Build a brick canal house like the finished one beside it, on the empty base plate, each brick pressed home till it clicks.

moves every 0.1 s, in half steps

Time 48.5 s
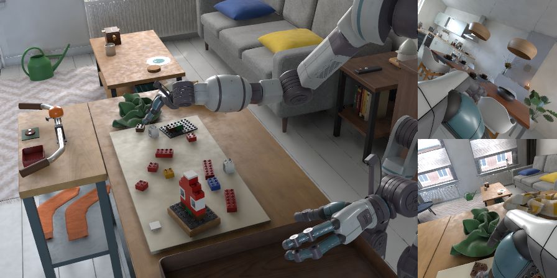C531 R425737689430572504509502600035t521520653i521596655m508554593e574712687 L539686452410539518528522593119t521514652i530370654m506370654e696722493

R457514486503526503500e437496435
R467516491501518502500
R478520495
R490518498
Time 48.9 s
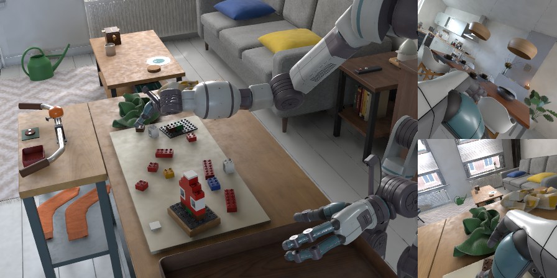C531 R418741688431571512519502598035t521520653i521596655m508554593e563711677 L539686452410539518528522593119t521514652i530370654m506370654e696722493

R497510500
hold
R500500500
hold
R500504500t500504500i500498500
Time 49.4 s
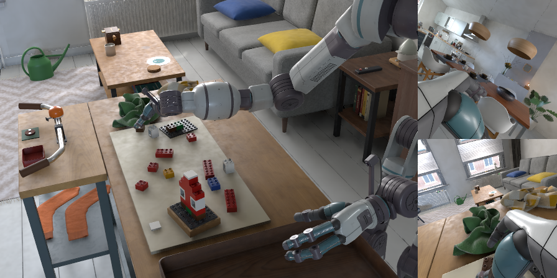C531 R418742688430571512519502598035t521520653i521596655m508554593e563711677 L539686452410539518528522593119t521514652i530370654m506370654e696722493

R500514500t501507500i501495500
R500524500
R502530499498500501500t500505500i500495500
R502526499t500503500i500495500
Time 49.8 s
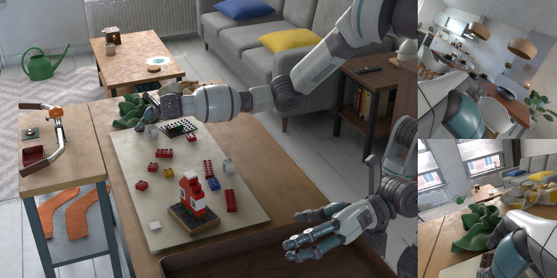C531 R418746688430571512519503598025t522527653i522591655m508554593e564712676 L539686452410539518528522593119t521514652i530370654m506370654e696722493

R501520502t500503500
R498510501t500503500i501495500
R500504500t500504500i501495500
Rt500504500
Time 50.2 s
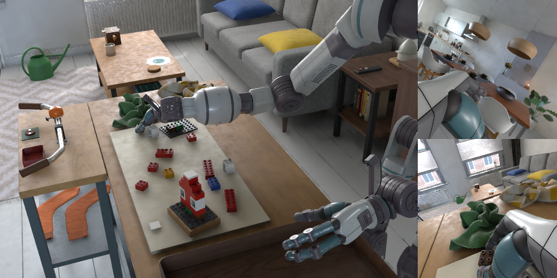C531 R418748688430571512519503598019t522530653i523585655m508554593e564713675 L539686452410539518528522593119t521514652i530370654m506370654e696722493

Rt500504500i500496500
Rt500504500i500496500
Rt500504500i500496500
Rt500501500i500499500
Rt500505499i501495499m500500498
Rt500510497i501490497m500499496
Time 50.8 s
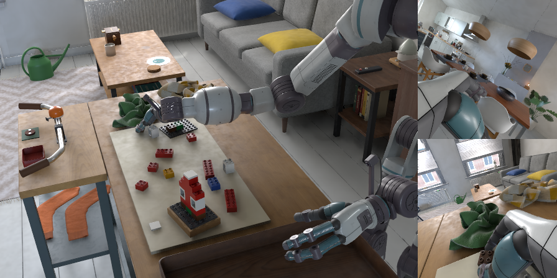C531 R419748688430571512519503598015t522533654i523583655m508554592e564713675 L539686452410539518528522593119t521514652i530370654m506370654e696722493

Rt500511497i501489497
Rt501512497i502488497m500500496
Rm500500496
Rm500500496
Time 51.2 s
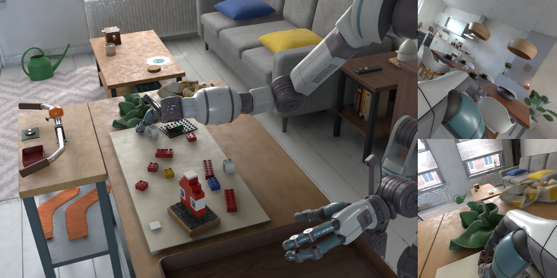C531 R418748688430571512519503598013t521535653i524581654m508554587e564713675 L539686452410539518528522593119t521514652i530370654m506370654e696722493

Rm500500496
R500492500
R500480500i501489497m500500496
R501462502500498500500e502492519
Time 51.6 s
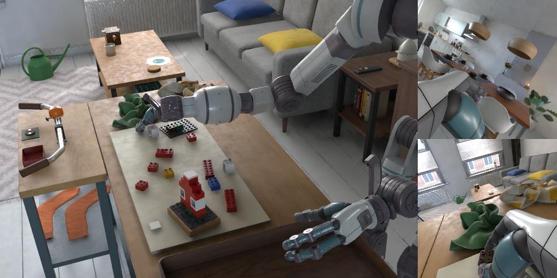C531 R419747688430571512519503598013t521535653i524581654m509554583e564713675 L539686452410539518528522593119t521514652i530370654m506370654e696722493

R507444502500490500500m500500497
R523440510500482500500m500501498
R547452514499474498500
R571470517500470500500m500502498
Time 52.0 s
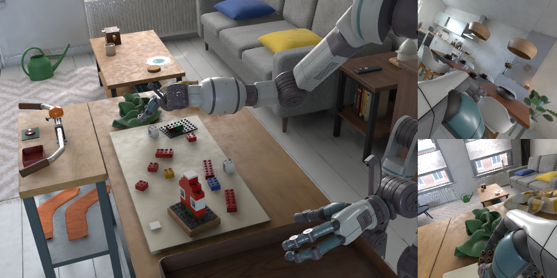C531 R423736689430571504508503600013t521534653i523581654m509555580e571712685 L539686452410539518528522593119t521514652i530370654m506370654e696722493

R588486519500466500500e609502597
R596502520500462500500e622494600
R597508522498462501500e625486597
R597510522498462501500e624478590
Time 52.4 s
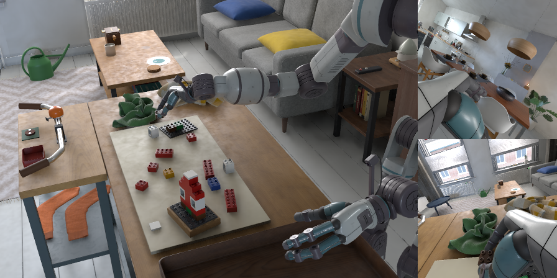C531 R441735691431571487484502599014t521534653i523581654m509556578e594711703 L539686452410539518528522593119t521514652i530370654m506370654e696721493

R596510523500462500500e622468587
R590508520498464501500e611460577
R583514517498466501500e601456568
R566524511497474500500e577464548
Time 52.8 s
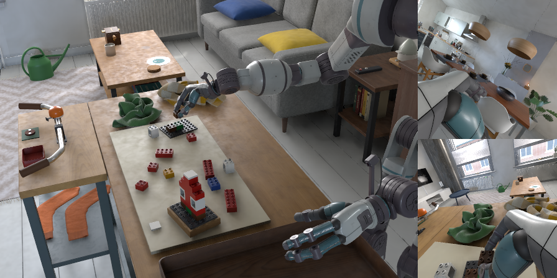C531 R460737694436571470460502592014t521534653i523581654m509556578e617704718 L539686452410539518528522593119t521514652i530370654m506370654e696722493

R542534504499484498500e550484521
R519540498e524502501
R505536496500498500500
R497522497
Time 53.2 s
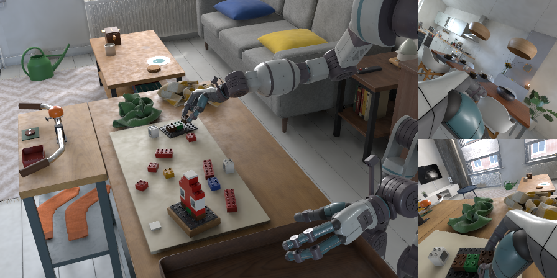C531 R466743694438571466454503589014t521534653i523581654m509556578e623703720 L539686452410539518528522593119t521514652i530370654m506370654e696722493

hold
R499502498
hold
hold
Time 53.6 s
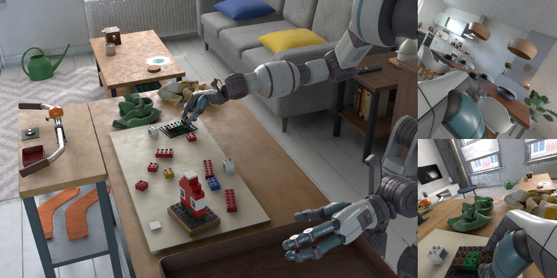C531 R466745693438571465454503589014t521534653i523581654m509556578e623704720 L539686452410539518528522593119t521514652i530370654m506370654e696722493

R496500498
R492500496
R492502496
R495502497499498498500
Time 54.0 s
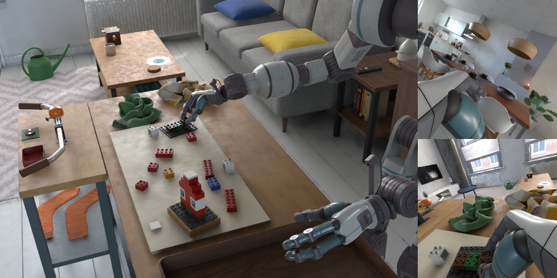C531 R464745693438571465454503589014t521534653i523581654m509556578e622704719 L539686452410539518528522593119t521514652i530370654m506370654e696722493

R497504500t502512498
R497504500
R500508500
R502506499
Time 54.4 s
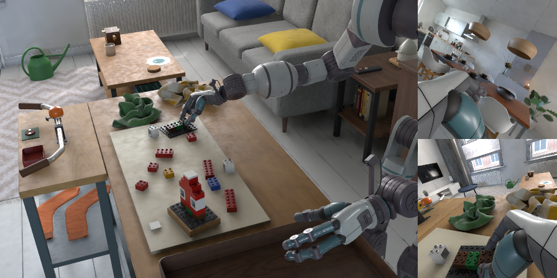C531 R464746693439571464453504588014t522535653i523581654m509556578e621704719 L539686452410539518528522593119t521514652i530370654m506370654e696722493

R502508499
R500510500
hold
hold
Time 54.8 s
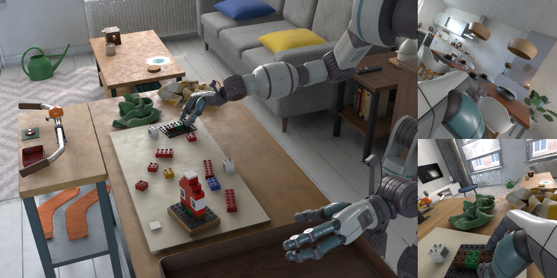C531 R464747693439571464453503588014t523535654i523581654m509556578e621704719 L539686452410539518528522593119t521514652i530370654m506370654e696722493

hold
Rt500506499i500494499
R500504500t499500500i500500501
R500502500t500499500i500501500
R499500498
R499488498t500499500i500501499
R498474501t500499500e497486513
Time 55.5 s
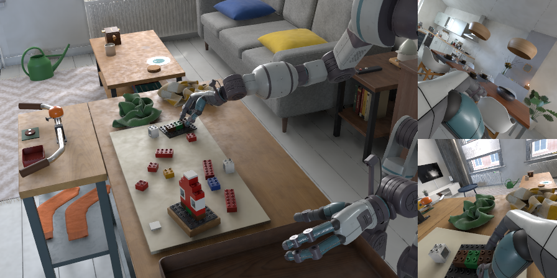C531 R464745693439571464453504588017t523533654i523584654m509556578e621704719 L539686452410539518528522593119t521514652i530370654m506370654e696722493

R496464508t500495500i499505500m500500501e493482516
R490464516501502502500t499493499i499506500m500499506e490482516
R486480527m500499507
R480490532500502500500t499497499i500502500m500500507
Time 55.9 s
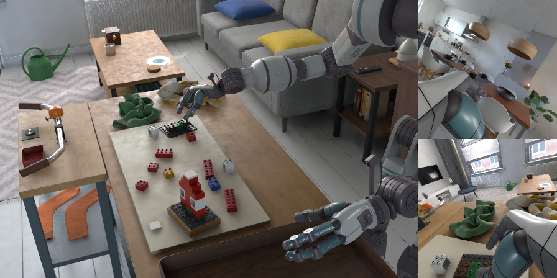C531 R462740696438571465454503589025t522526653i522590654m509555584e620701722 L539686452410539518528522593119t521514652i530370654m506370654e696722493

R486506527500504500500t499500500m500500507
R491514518m500500507
R498518507m500500503
R500520503m500500502
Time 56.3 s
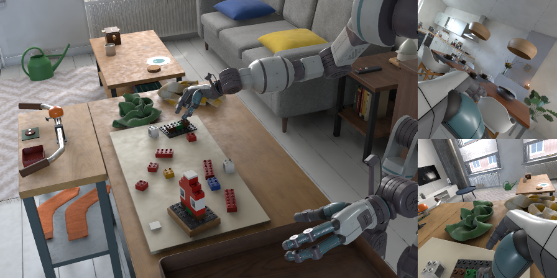C531 R460742700438571466455503589025t521527653i523590654m509555591e619701722 L539686452410539518528522593119t521514652i530370654m506370654e696722493

R504526502m500500502
R508532504e506506495
R509540505502500499500
R508540507t493499500m500500501
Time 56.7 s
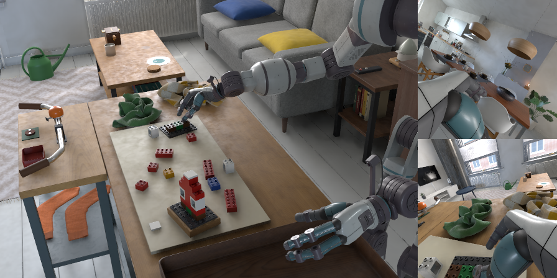C531 R462745700437570465455503589024t531528653i523590654m509555593e620702721 L540686452410539518528522593119t521514652i530370654m506370654e696722493

R508538509t489499500
R505530509t486498500
R495508504t482498500
R486486496t479499500
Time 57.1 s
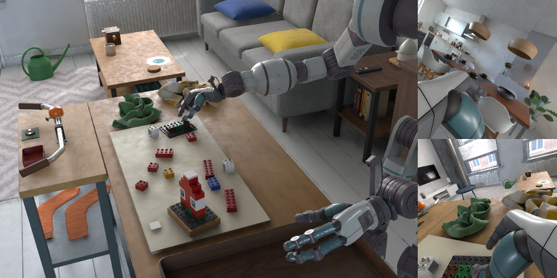C531 R462745701437570465455504589026t532526653i523590654m509555593e621702721 L540687452410539518528522593119t521514652i530370654m506370654e696722493

R478472489t477499500e475492504
R480466488t480500499e475490507
R488474492e484492505
Rt502501500e493498501
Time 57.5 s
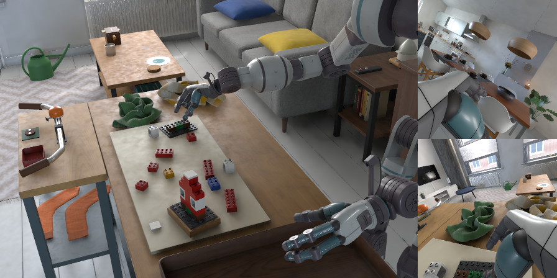C531 R459740699438571466455503589026t509526652i523590654m509555593e617701722 L539686452410539518528522593119t521514652i530370654m506370654e696722493

Rt510501501
Rt511501501
R500502500
Rt503500500
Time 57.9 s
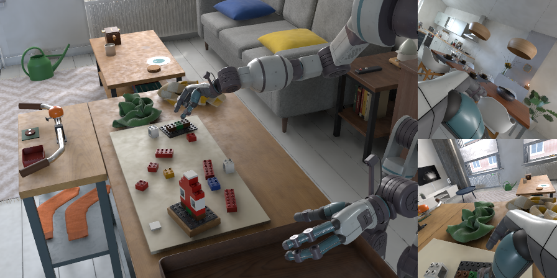C531 R459740699438571467455503589025t520527653i523590654m509555593e617701722 L539686452410539518528522593119t521514652i530370654m506370654e696722493

R500500497t501498500i499502500
R504492489t501494500i499505500
R508486478t500493500i499506500
R516486453e505510491
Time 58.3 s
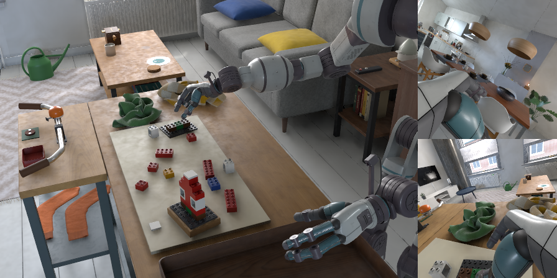C531 R460738696438571467455503589033t521521653i522595654m509555593e617701722 L539686452410539518528522593119t521514652i530370654m506370654e696722493

R525494429500498500500e509516485
R532500410502490499500e511514488
R535502403502482499500e512504498
R535500400502474499500e508492509
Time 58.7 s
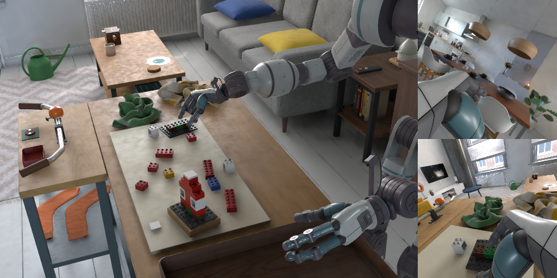C531 R466738678441571462448502585035t521520653i521596654m509555593e619704719 L539686452410539518528522593119t521514652i530370654m506370654e696722493

R535498400500470500500e504484515
R536500401502468499500e501482517
R536500399502468499500e494482518
R536502399500468497500e487480518
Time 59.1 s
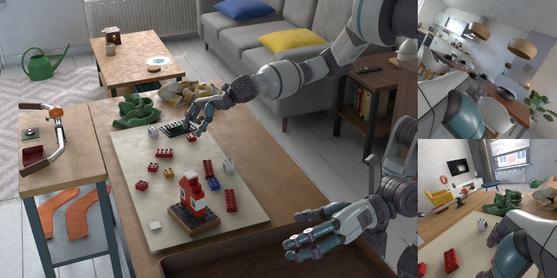C531 R474738657450572452431501573035t521520653i521596654m509555593e619701722 L539686452410539518528522593119t521514652i530370654m506370654e696722493

R536502399500468497500e483480517
R534498398500468500500e476480514
R535502400502468499500
R536502399500468497500
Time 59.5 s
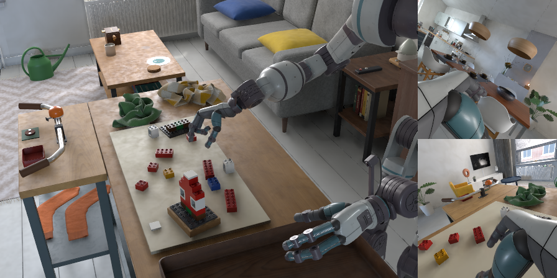C531 R481738636462573444417501556035t521520653i521596654m509555593e615698724 L539686452410539518528522593119t521514652i530370654m506370654e696722493

R535498397500468497500e459484507
R535502397500468497500e450482505
R534500398502468499500e446482503
R534500398502468499500e442486498
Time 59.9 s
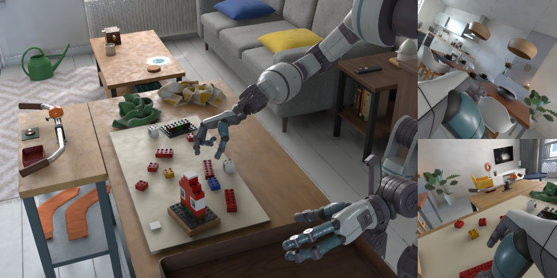C531 R489738615475574438407501538035t521520653i521596654m509555593e606696724 L539686452410539518528522593119t521514652i530370654m506370654e696722493

R534500396500468497500e438488493
R534502396500468497500e433488487
R534498396500470500500e429488483
R534500396502470499500e428490478
